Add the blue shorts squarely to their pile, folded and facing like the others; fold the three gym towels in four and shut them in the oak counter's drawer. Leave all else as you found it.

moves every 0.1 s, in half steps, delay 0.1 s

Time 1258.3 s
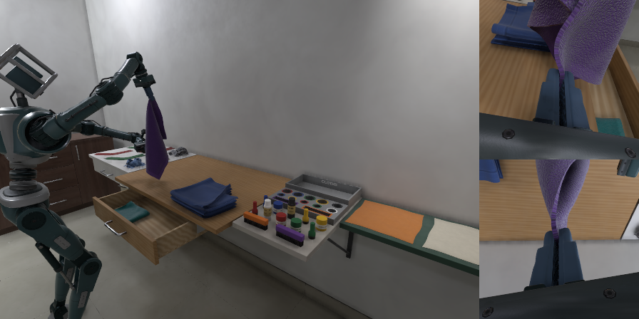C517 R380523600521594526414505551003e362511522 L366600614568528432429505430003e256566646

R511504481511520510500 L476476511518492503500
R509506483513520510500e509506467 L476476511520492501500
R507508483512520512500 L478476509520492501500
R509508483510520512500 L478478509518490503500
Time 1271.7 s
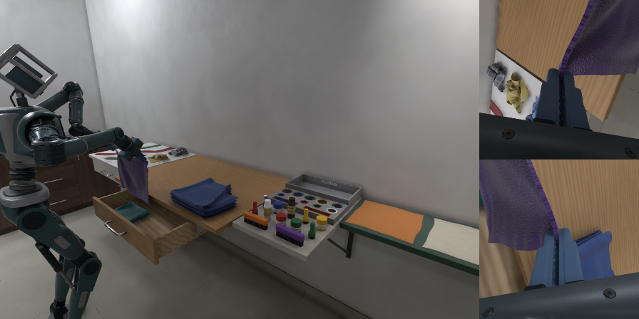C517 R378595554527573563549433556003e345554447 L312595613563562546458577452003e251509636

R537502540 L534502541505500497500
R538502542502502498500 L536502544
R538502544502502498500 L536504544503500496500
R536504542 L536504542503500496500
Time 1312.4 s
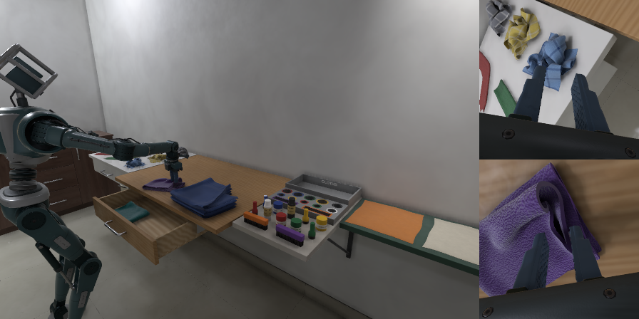C517 R403637589495599514574513434029e371571516 L273604664567557547482574435028e165549646

R489496466507500509500
R482498455507500509511
R478500444507500509500
R476500444507500507500
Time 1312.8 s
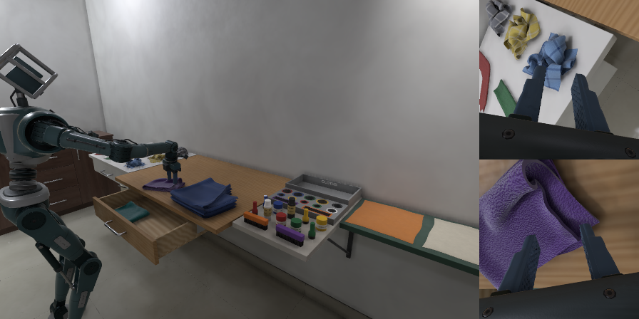C517 R401636582489598519573521435048e372571506 L273604664567557547482574435028e165549646

R483500463505500505500
R494500487
hold
hold
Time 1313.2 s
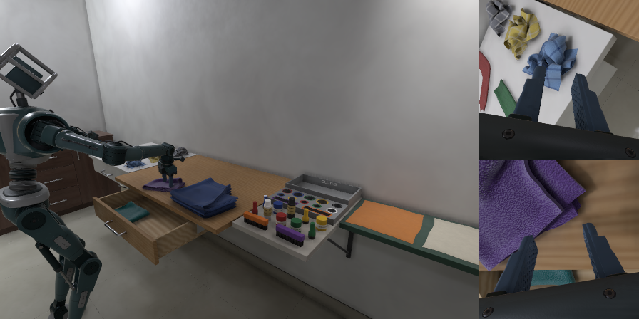C517 R397636574486596523573526436049e371570496 L273604664567557547482574435028e165549646

R510500516498490500503
R520502531498478500504
R523502538498474500500
R521504533498474500500
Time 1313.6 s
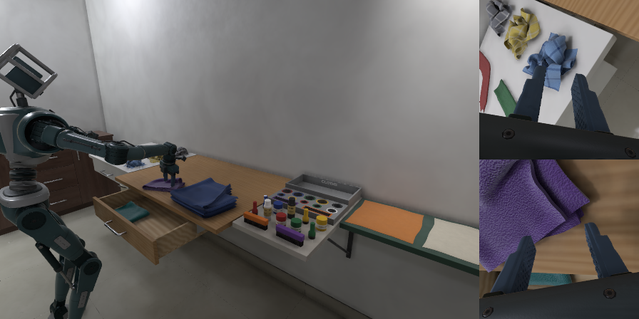C517 R399636576485597521576525440053e372571502 L273604664567557547482574435028e165549646

R518504529500474498500
R514506526500476498504
R511508520498476498500
R510510516498476498500
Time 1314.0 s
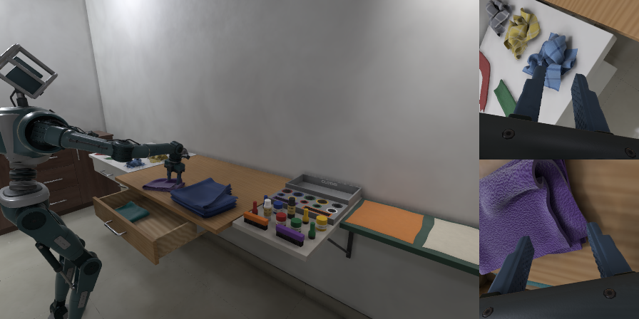C517 R404637584481597517587525458057e371572514 L273604664567557547482574435028e165549646

R508516513500480500500
R506520511500486500500
R503526508500488500500
R501526506500490498500
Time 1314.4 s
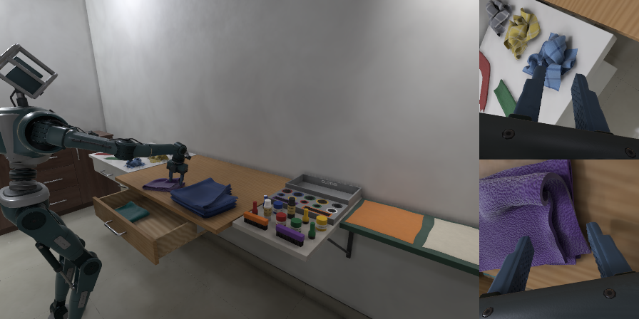C517 R405640587479597513592525471057e370573523 L273604664567557547482574435028e165549646

R499518504500494498500
R500506502500498500500
hold
hold
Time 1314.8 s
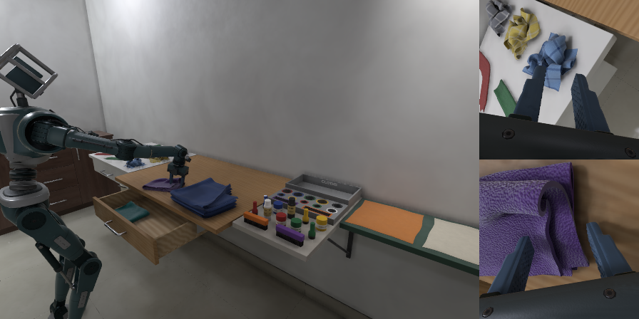C517 R405644588478597512594524476057e368574527 L273604664567557547482574435028e165549646

R500500500
R500504500
R500508502
R500508502
R500508502
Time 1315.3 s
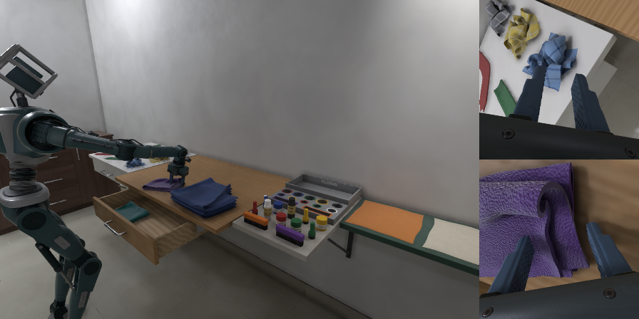C517 R405645588478597512594524476057e368574527 L273604664567557547482574435028e165549646

R500508502
R499508504502500502500
R499508504
R500510502
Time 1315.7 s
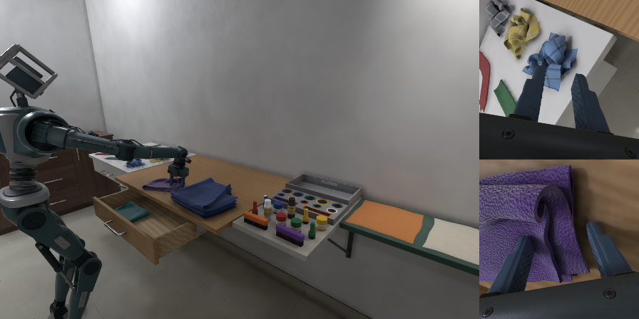C517 R405646589478597513594525476057e367575529 L273604664567557547482574435028e165549646

R502510502
R500500500
hold
hold
